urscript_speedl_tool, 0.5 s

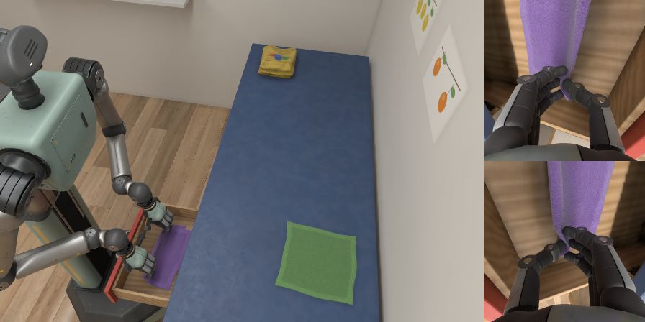R -358 1359 584, 29 95 -6, 94 -30 -15, 3, tips 0 -6 143, 23 7 145, 0 14 148, -23 5 144. L -316 1357 778, 27 96 -6, -95 27 16, 1, tips 0 6 143, 23 -5 145, 0 -13 148, -23 -6 145. Base. Camera 2071, 0 77 64, 100 0 0

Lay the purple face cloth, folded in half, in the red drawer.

speedl(in_tool([0.001, -0.030, 0.031, 0.02, 0.00, 0.00]), a=5) # right
rq_move(255) # right
set_thumb([0.000, 0.000, 0.000]) # right
set_index([0.000, 0.000, 0.000]) # right
set_middle([0.000, 0.000, 0.000]) # right
set_ring([0.000, 0.000, 0.000]) # right
speedl(in_tool([-0.001, 0.030, 0.032, 0.00, 0.00, 0.00]), a=5) # left
rq_move(255) # left
set_thumb([0.000, 0.000, 0.000]) # left
set_index([0.000, 0.000, 0.000]) # left
set_middle([0.000, 0.000, 0.000]) # left
set_ring([0.000, 0.000, 0.000]) # left
set_base([0.000, 0.000, 0.000])
